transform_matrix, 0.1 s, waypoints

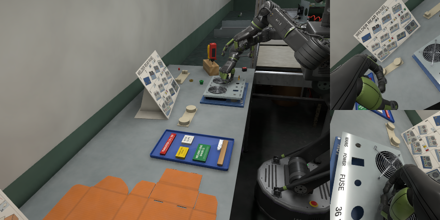R 492 -21 60, -3 6 -100, 50 86 4, 0, tips 18 35 106, 19 54 108, 6 43 70, -10 41 62, -21 40 56. L 403 267 329, -1 -1 -100, -100 1 1, 61, tips 14 -6 125, 19 -31 88, 4 -132 119, -9 -33 68, -19 -34 62. Base. Camera 315 1497 690, 33 -82 -47, -94 -34 -7
right matrix: -0.864 0.502 -0.025 0.492 0.501 0.864 0.056 -0.021 0.050 0.036 -0.998 0.060; gripper: 0.000; thumb: 0.018 0.035 0.106; index: 0.019 0.054 0.108; middle: 0.006 0.043 0.070; ring: -0.010 0.041 0.062; little: -0.021 0.040 0.056
left matrix: -0.009 -1.000 -0.012 0.403 -1.000 0.009 -0.007 0.267 0.007 0.012 -1.000 0.329; gripper: 0.061; thumb: 0.014 -0.006 0.125; index: 0.019 -0.031 0.088; middle: 0.004 -0.132 0.119; ring: -0.009 -0.033 0.068; little: -0.019 -0.034 0.062
base: 0.000 0.000 0.000

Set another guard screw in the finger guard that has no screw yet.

right matrix: -0.864 0.503 -0.030 0.491 0.500 0.864 0.063 -0.021 0.058 0.039 -0.998 0.057; gripper: 0.001; thumb: 0.018 0.035 0.105; index: 0.019 0.052 0.107; little: -0.021 0.040 0.057
left matrix: -0.009 -1.000 -0.016 0.403 -1.000 0.009 -0.006 0.267 0.007 0.016 -1.000 0.329; ring: -0.010 -0.033 0.067; little: -0.018 -0.034 0.062
